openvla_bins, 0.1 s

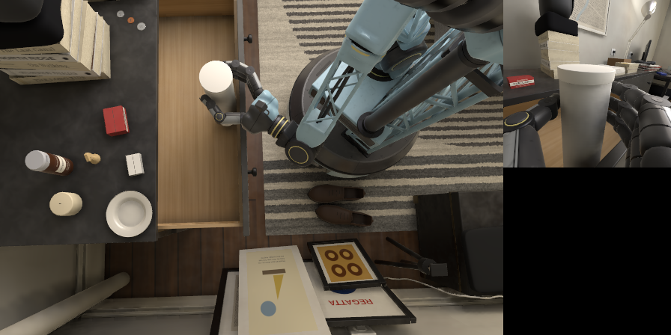R -84 -220 882, -80 -59 7, 59 -80 9, 75, tips 0 -54 176, 30 44 178, 0 43 178, -30 43 178. Camera 1698, 0 -13 -99

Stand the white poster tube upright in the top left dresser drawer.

130 129 127 128 128 128 123 128 127 127 128 129 127 128 129 128 128 129 128
